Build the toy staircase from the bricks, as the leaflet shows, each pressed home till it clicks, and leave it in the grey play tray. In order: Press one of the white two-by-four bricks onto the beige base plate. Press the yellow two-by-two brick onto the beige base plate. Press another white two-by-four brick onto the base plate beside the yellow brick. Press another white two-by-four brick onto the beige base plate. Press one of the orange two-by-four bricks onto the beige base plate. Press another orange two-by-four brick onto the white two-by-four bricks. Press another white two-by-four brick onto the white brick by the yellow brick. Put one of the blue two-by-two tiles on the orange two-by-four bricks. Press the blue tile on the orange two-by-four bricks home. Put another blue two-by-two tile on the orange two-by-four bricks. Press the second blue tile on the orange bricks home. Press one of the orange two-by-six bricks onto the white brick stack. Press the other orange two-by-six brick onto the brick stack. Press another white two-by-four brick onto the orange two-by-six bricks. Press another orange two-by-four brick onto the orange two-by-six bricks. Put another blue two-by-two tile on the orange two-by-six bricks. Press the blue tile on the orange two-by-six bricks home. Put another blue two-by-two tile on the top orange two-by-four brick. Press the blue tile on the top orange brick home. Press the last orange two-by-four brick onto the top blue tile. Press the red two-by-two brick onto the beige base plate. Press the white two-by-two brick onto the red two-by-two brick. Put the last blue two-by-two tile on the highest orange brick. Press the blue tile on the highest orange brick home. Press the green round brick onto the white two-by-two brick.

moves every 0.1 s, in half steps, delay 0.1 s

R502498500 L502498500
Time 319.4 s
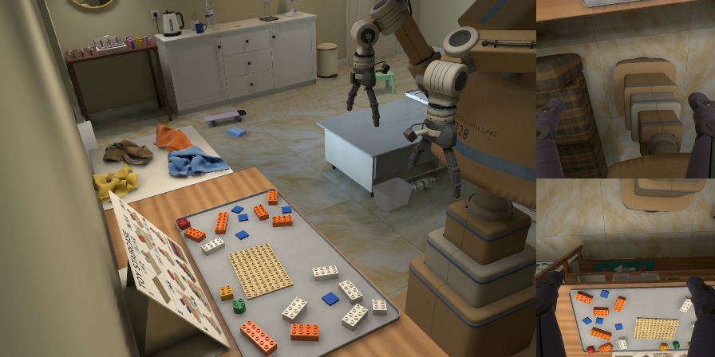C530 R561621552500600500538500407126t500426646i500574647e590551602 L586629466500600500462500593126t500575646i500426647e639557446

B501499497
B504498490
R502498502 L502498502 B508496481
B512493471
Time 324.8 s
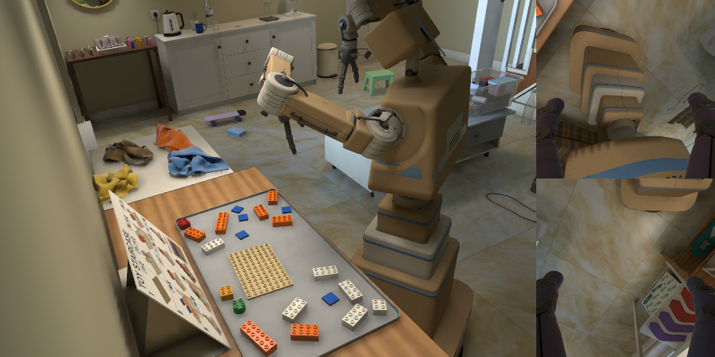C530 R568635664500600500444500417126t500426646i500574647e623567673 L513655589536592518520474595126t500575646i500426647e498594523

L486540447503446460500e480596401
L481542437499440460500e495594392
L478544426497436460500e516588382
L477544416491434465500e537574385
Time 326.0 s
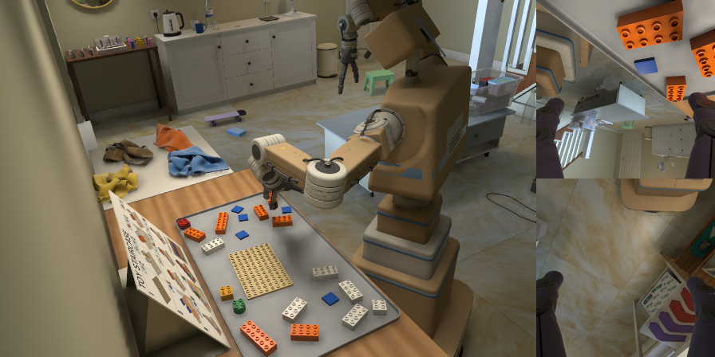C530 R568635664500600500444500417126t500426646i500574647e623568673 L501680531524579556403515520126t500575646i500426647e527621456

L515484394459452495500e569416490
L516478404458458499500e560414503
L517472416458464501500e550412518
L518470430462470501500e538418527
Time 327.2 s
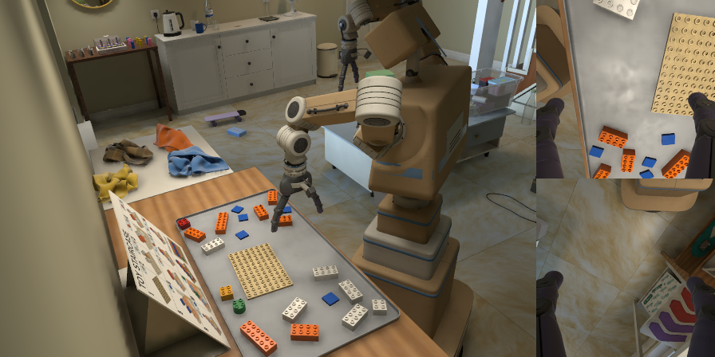C530 R568635664500600500444500417126t500426646i500574647e622567673 L507669489500600500413500450126t500575646i500426647e553579463

hold
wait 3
L504494502
hold
L504496502
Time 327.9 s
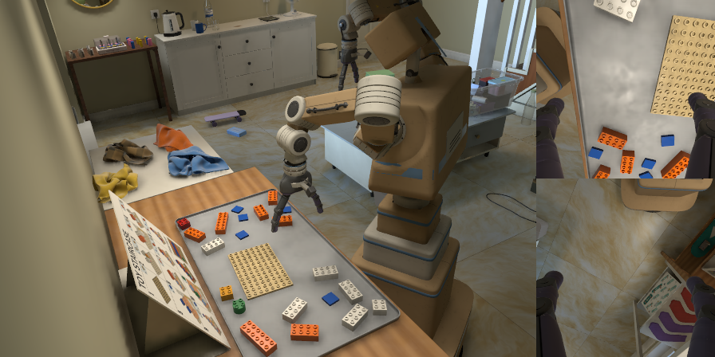C530 R568635664500600500444500417126t500426646i500574647e622568673 L507668489500600500413500450126t500575646i500426647e553579464

hold
hold
L501500488500508500500t500497500i500504500e497514490
L500506474500516500500t500488500i500512500e498526480
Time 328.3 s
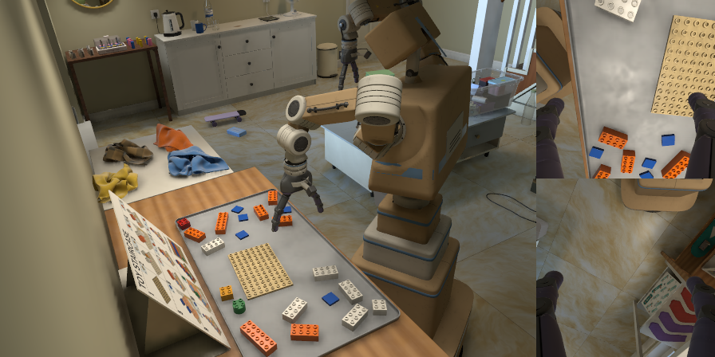C530 R568635664500600500444500417126t500426646i500574647e622568673 L507669488500600500412500452126t500574646i500427647e553580463

L498514452500530500500t500488500i500512500e504524480
L495518434500542500500t500490500i500511500
L493522420498548500500t500493500i500511500
L493524414498552502500t500495500i500511500
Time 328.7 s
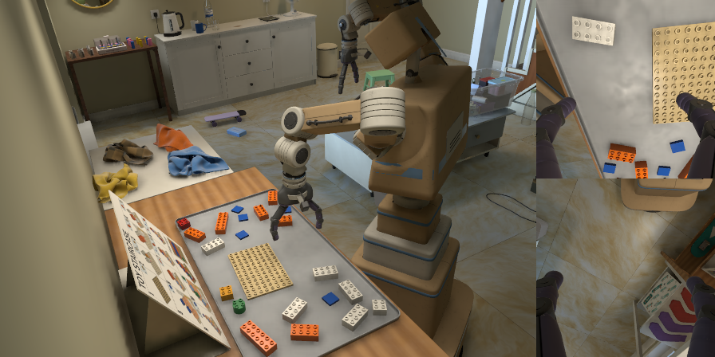C530 R568635664500600500444500417126t500426646i500574647e622568673 L506672478501600501404501473104t500561646i500440647e554584460

L493526410498556502500t500495500i500511500
L493526410498554502500t500494500i500511500
L493526410498554500500t500493500i500511500
L493524412498554500500t500492500i500504500
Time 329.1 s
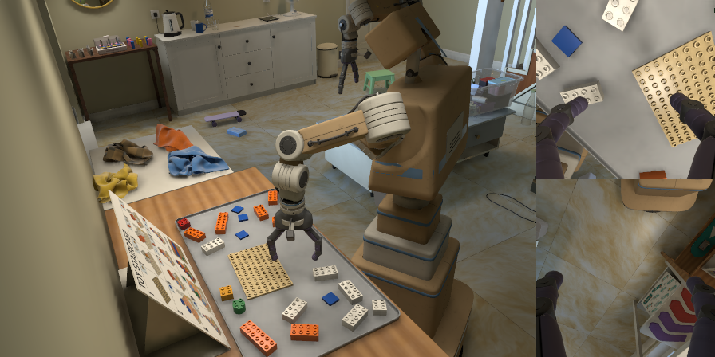C530 R568635664500600500444500417126t500426646i500574647e622568673 L504679459500600501401500513084t500554646i500454647e555586458

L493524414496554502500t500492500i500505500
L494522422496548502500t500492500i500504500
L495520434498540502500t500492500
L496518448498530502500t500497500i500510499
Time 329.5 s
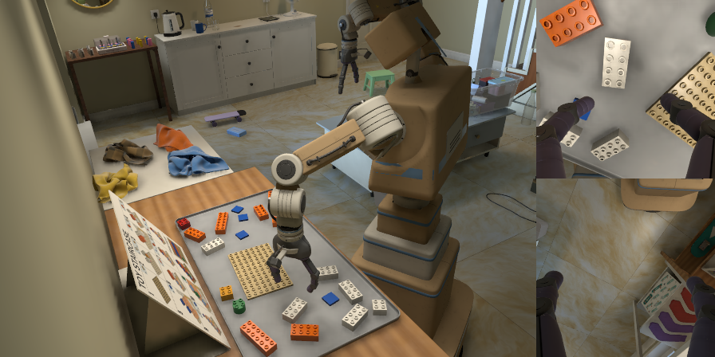C530 R568635664500600500444500417126t500426646i500574647e622568673 L502684441501600501412500548068t500544646i500460647e550588457

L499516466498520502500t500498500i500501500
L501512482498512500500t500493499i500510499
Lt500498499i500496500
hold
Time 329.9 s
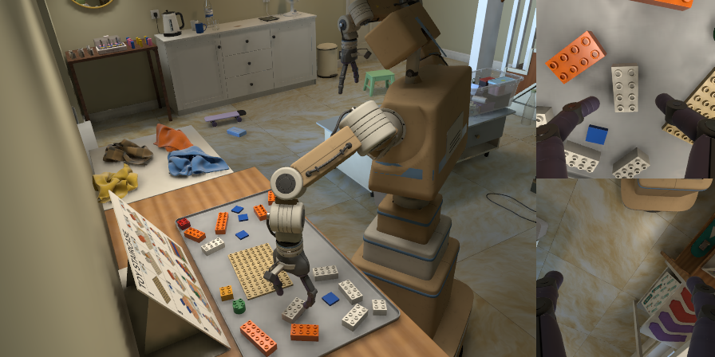C530 R568635664500600500444500417126t500426646i500574647e622568673 L501688435501600500420500560054t500537646i500467646e546591457

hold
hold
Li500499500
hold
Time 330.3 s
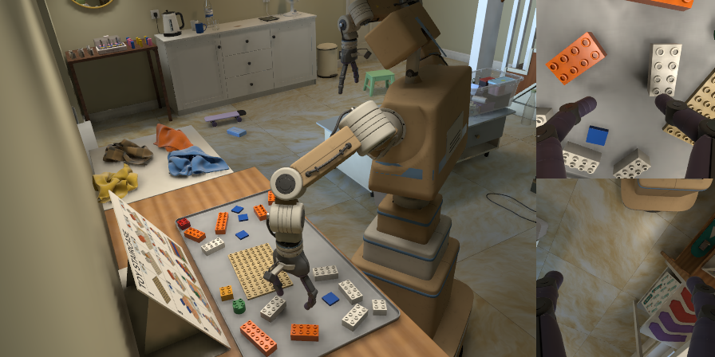C530 R568635664500600500444500417126t500426646i500574647e622568673 L501688435500600500420500560061t500539646i500461646e546591457

hold
L492498503
L476500506500502500500
L457504510500506500500
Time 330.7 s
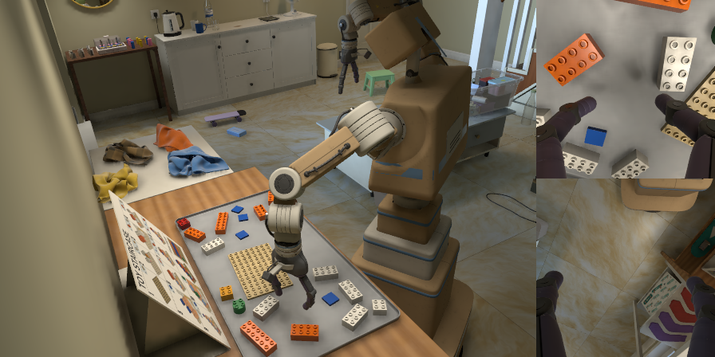C530 R568635664500600500444500417126t500426646i500574647e622568673 L499688435500600500420500560061t500539646i500461646e545591457

L441504513500508500500
L441504513500508502500
L451502510500506502500
L468500507
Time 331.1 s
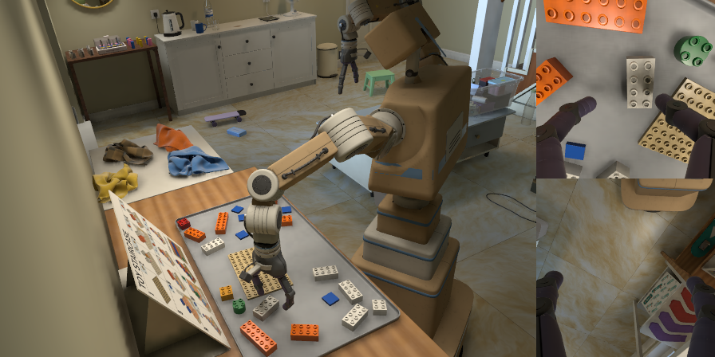C530 R568635664500600500444500417126t500426646i500574647e622568673 L487690437500600500423500564061t500539646i500461646e535595459

L480500506498502500500
L492498503
L498498502500502502500
hold
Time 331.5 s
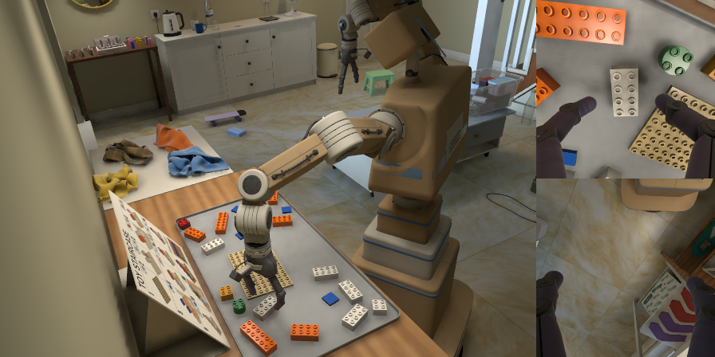C530 R568635664500600500444500417126t500426646i500574647e623568673 L483690438500600500424500565061t500539646i500461646e530597460

hold
hold
L504510500t500488500i500512500
L504524500
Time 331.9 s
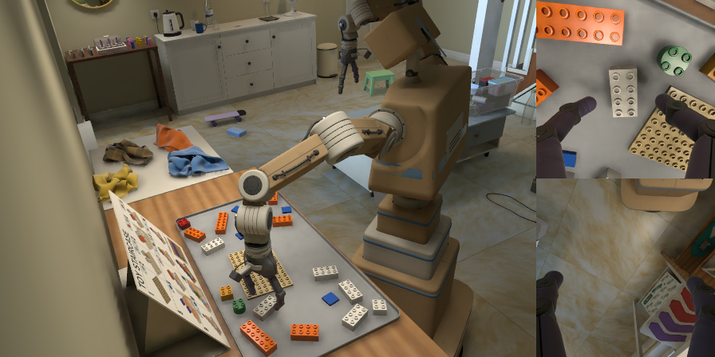C530 R568635664500600500444500417126t500426646i500574647e623568673 L483691438500600500424500565061t500539646i500461646e530597460

L504524500t500488500i500512500
L504514500t500489500i500512500
Lt500489500i500512500
Lt500498500i500505499
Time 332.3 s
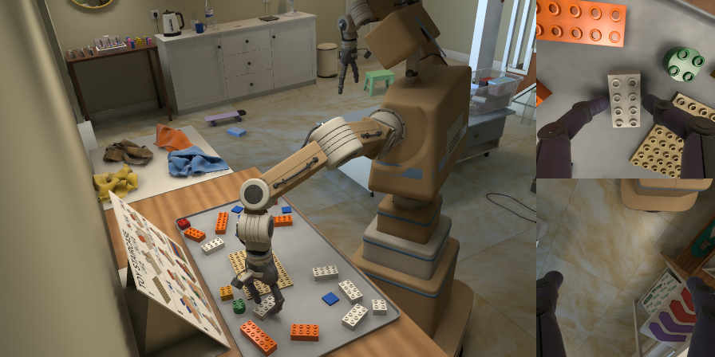C530 R568635664500600500444500417126t500426646i500574647e622568673 L483696438500600500424500565030t500523646i500476647e530599459

Lt500490496i500517493
Lt500480491i500531485
Lt500473487i500537480
Li500536481
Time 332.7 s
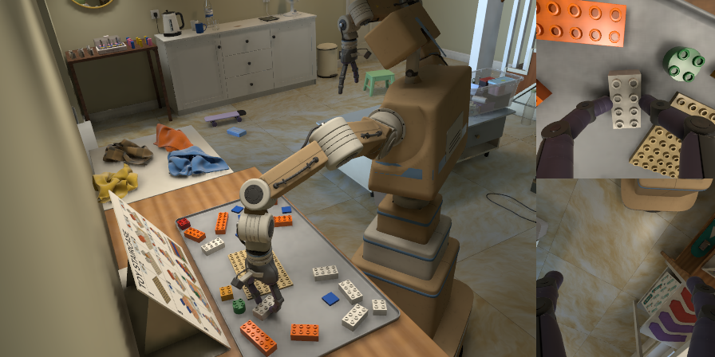C530 R568635664500600500444500417126t500426646i500574647e623568673 L483695438500600500424500565025t500521645i500479646e530600459

L502482502t500473488i500537481
L501466508500502500500t500474488
L495454533500512500500
L487452561500524500500
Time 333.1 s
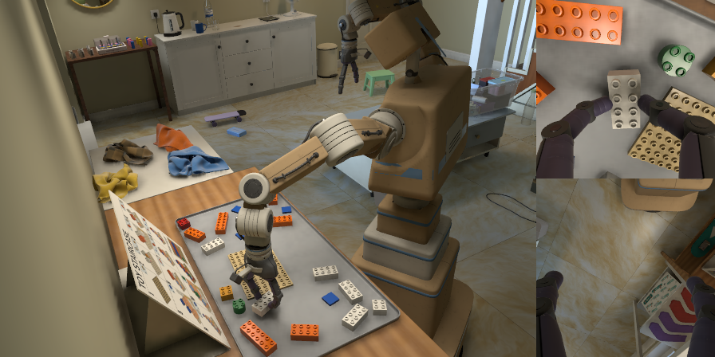C530 R568635664500600500444500417126t500426646i500574647e623568673 L483691439500600500425500567025t500521645i500479646e530598460

L481468586500534500500
L474486602500540500500e481490518
L475498604500540500500
L478502594502536500500
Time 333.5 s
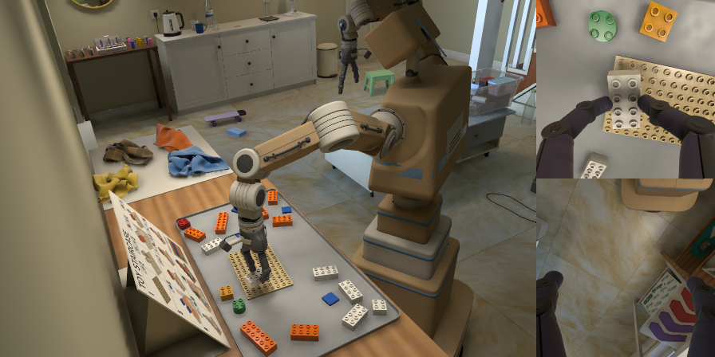C530 R568635664500600500444500417126t500426646i500574647e622568673 L477686459500600499445501584025t500521645i500479646e529592464

L482510578502530500500
L489520557502524500500
L495524531
L499518512502504502500
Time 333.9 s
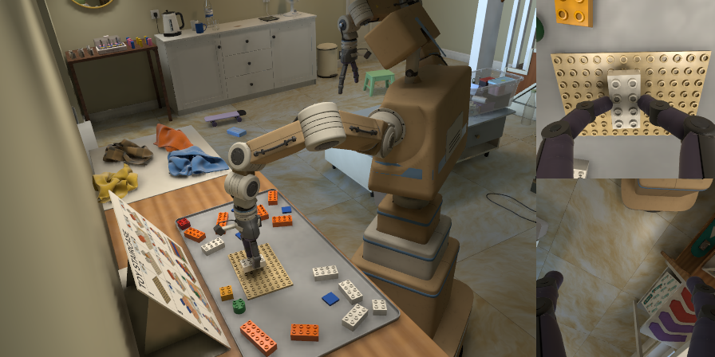C530 R568635664500600500444500417126t500426646i500574647e622568673 L474690473501600499463501593025t500521645i500479646e523593467

L502508504
hold
L502496500
hold
hold
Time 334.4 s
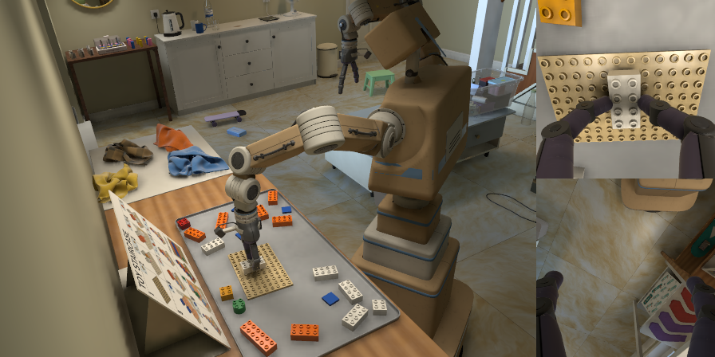C530 R568635664500600500444500417126t500426646i500574647e623568673 L474692474500600500464500593025t500521645i500479646e522595467

hold
L502500500
L502502500
L502502500
hold
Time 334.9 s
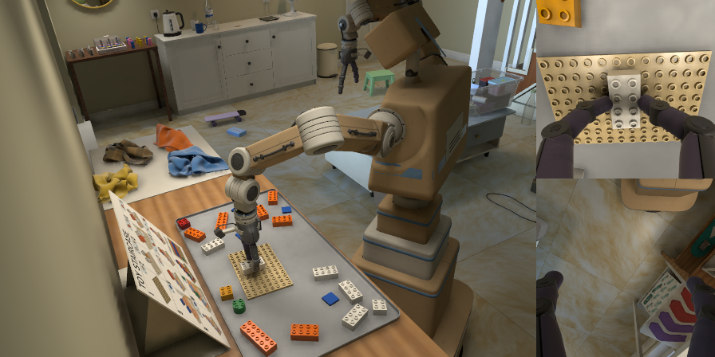C530 R568635664500600500444500417126t500426646i500574647e623568673 L473693474500600500464500593025t500521645i500479646e522595467

L504500502
L504502502
L502506500
L502514500
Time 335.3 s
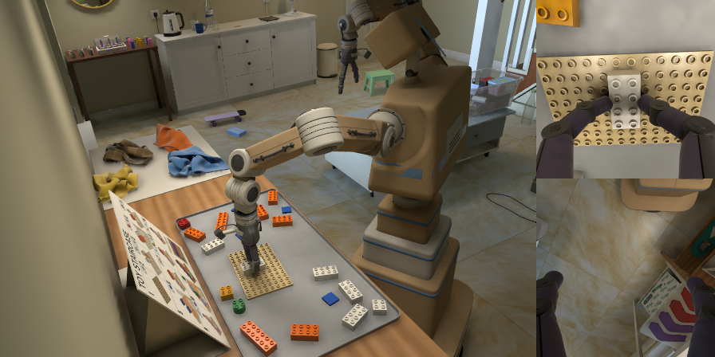C530 R568635664500600500444500417126t500426646i500574647e623568673 L473694474500600500464500593025t500520645i500479646e522596467

L504520500
L504524500
L504522500
hold
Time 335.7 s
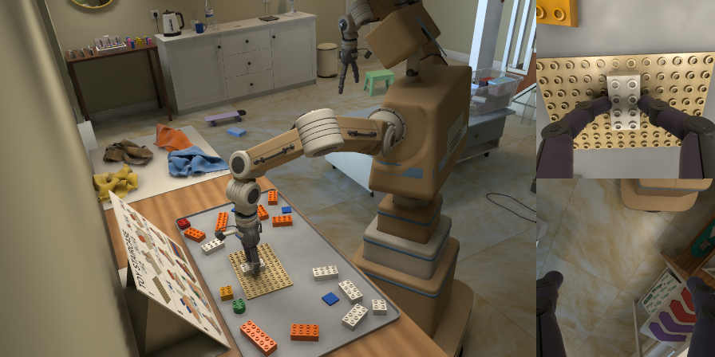C530 R568635664500600500444500417126t500426646i500574647e622568673 L473695474499600500464500593024t500520644i500479645e521597466

L504508498
L504498498
L504498500
hold
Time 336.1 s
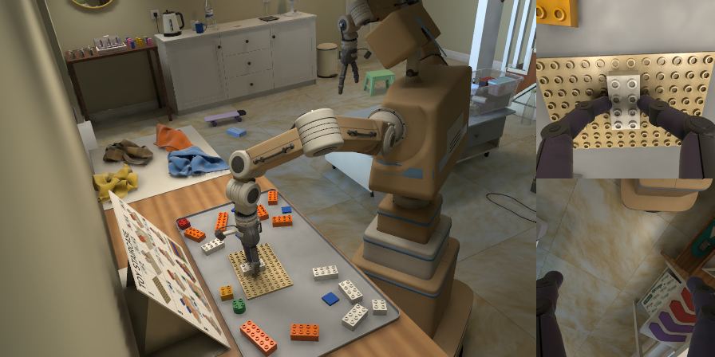C530 R568635664500600500444500417126t500426646i500574647e622568673 L473695474500600500464500593025t500520644i500479645e521596467

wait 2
L504498500t500481492i500530487
L504496500t500493498i500511497
Lt500501500i500499500
L502494500t500503500i500497500
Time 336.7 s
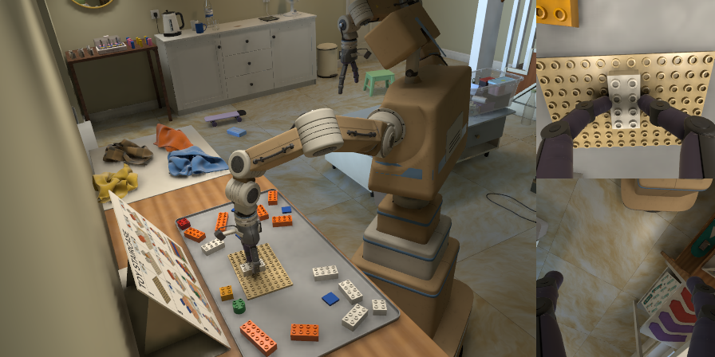C530 R568635664500600500444500417126t500426646i500574647e622568673 L473694474500600500464500593026t500521645i500478646e522596467

L502482500500502500500t500504500i500495500
L498468494t500506500i500495500
L482460473500506500500t500505501
L464464449500510500500
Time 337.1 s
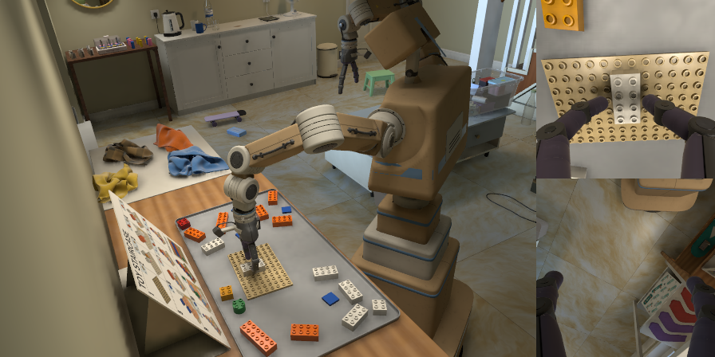C530 R568635664500600500444500417126t500426646i500574647e623568673 L472690473500600500465500594037t500527645i500473646e522594467

L450480432500512500500t500502501
L446494426500512500500
L455504436498512500500
L464508449498510502500
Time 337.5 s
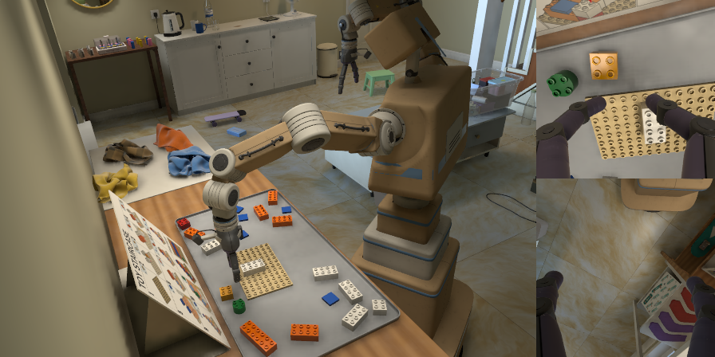C530 R568635664500600500444500417126t500426646i500574647e623568673 L461687459501600501473499596041t500529646i500472646e515596473

L477510468
L491510485498502502500
L500504494
hold
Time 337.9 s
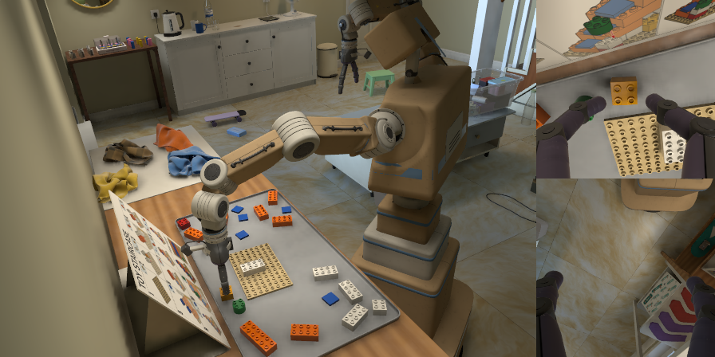C530 R568635664500600500444500417126t500426646i500574647e623568673 L457690453500600500477500597041t500529646i500472646e509602477

hold
L504498502500500500500
hold
hold
L502512500
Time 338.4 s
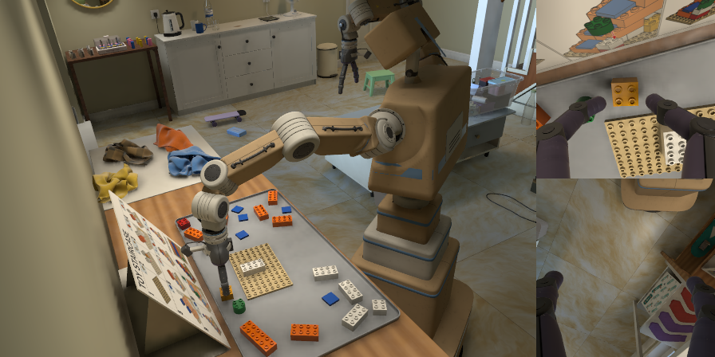C530 R568635664500600500444500417126t500426646i500574647e623568673 L457690453500600500477500597041t500529646i500472646e509602477

L504526502
L504524502500498500500
L504514500
L504504500500500502500
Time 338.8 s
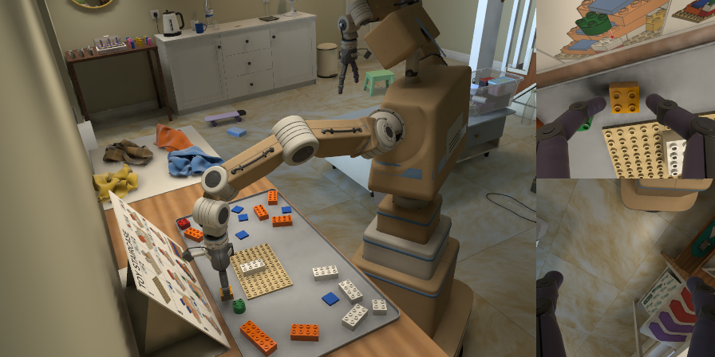C530 R568635664500600500444500417126t500426646i500574647e623568673 L457695453501600500477500597041t500529646i500472646e508604476

hold
hold
L502496502
hold
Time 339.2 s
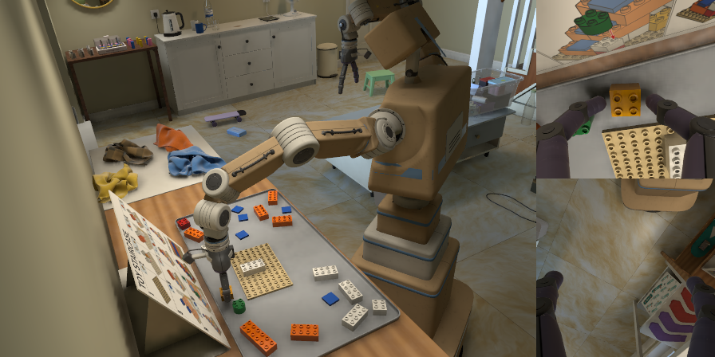C530 R568635664500600500444500417126t500426646i500574647e623568673 L457696453500600500477500597041t500529646i500472646e508605476

hold
Lt500494500i500505501
Lt500488500i500511501
Lt500488500i500511500
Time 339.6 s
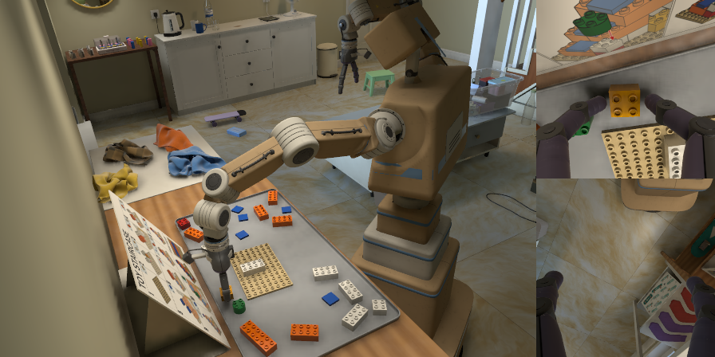C530 R568635664500600500444500417126t500426646i500574647e623568673 L457696453500600500477500597036t500526646i500473647e508605476

Lt500496499i500505499
Lt500488495i500520492
Lt500478489i500533483
L504494500t500473487i500538479
L504478502t500473487i500539479
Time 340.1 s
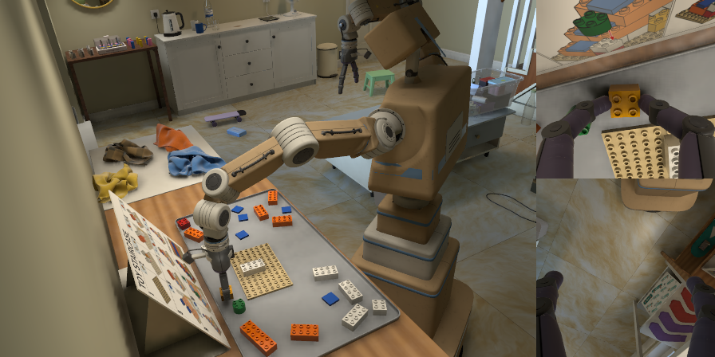C530 R568635664500600500444500417126t500426646i500574647e623568673 L457696453500600500477500597025t500520646i500479646e508605476

L506460505500496500500
L513450515500480500500
L520450524500462500500
L525464534500448500500
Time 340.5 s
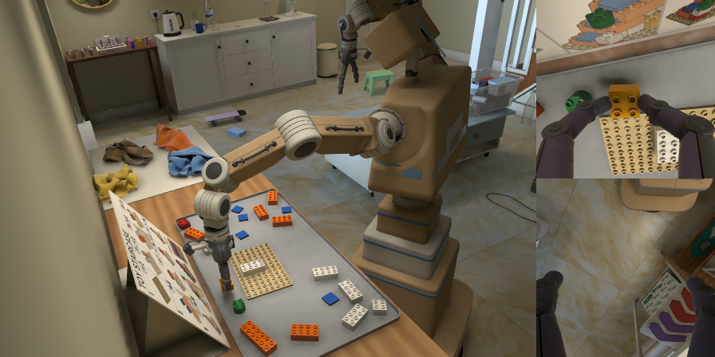C530 R568635664500600500444500417126t500426646i500574647e623568673 L458688455500600500467500594025t500520645i500479646e510600476

L527482538500442498500
L529490540500440498500e518504478
L530492542500438500500e522506474
L530494542502440500500e520508476
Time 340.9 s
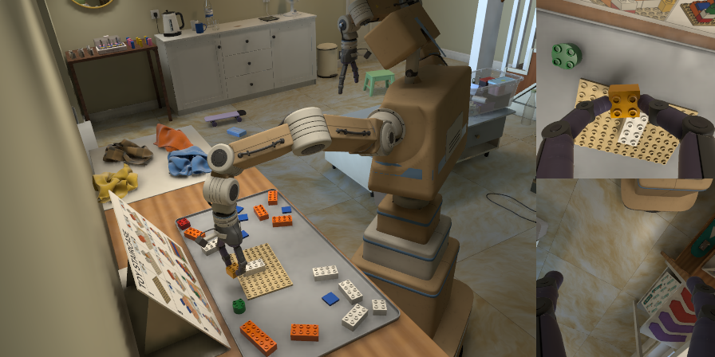C530 R568635664500600500444500417126t500426646i500574647e623568673 L463685463500600500430500572025t500520645i500479646e516597472

L530496542502440498500e515504485
L530498542500438498500e513498489
L529498540500438498500e513492493
L532496542502438500500e511494493
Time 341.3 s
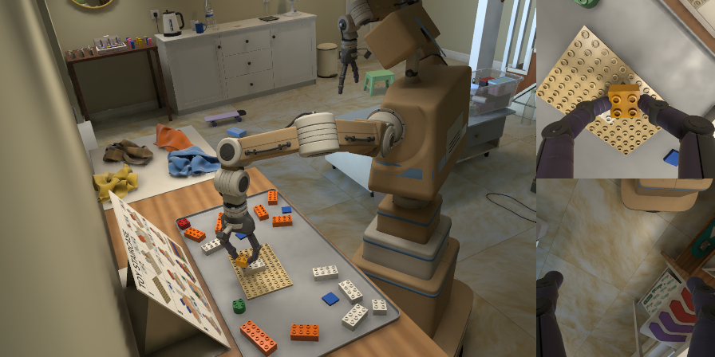C530 R568635664500600500444500417126t500426646i500574647e623567673 L469685473500600500404500529025t500520645i500479646e521597466

L531496540502440500500e512492497
L529496540500440500500e508492499
L527498538500442500500e504500498
L523498532502452500500e502504496
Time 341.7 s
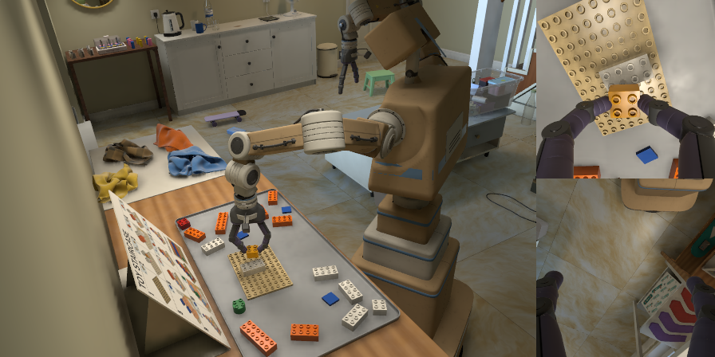C530 R568635664500600500444500417126t500426646i500574647e623568673 L474685480499600499401499490025t500520645i500479646e524596465

L518502525502462500500e498502500
L513506517502474498500e496498504
L509508509502486498500e494498504
L506506503500494500500
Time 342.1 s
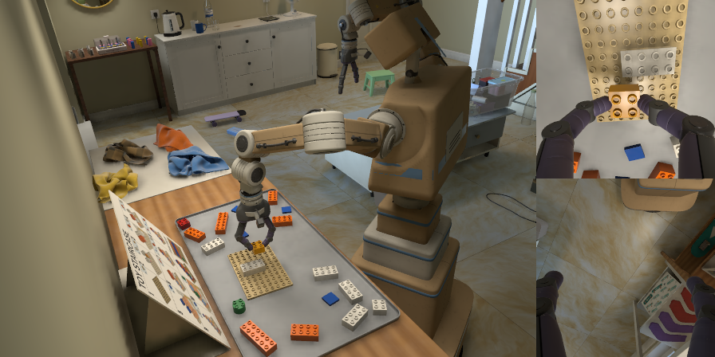C530 R568635664500600500444500417126t500426646i500574647e622568673 L478686485500600500406500466025t500520645i500479646e524596465

L504500502
hold
hold
hold
L504498496
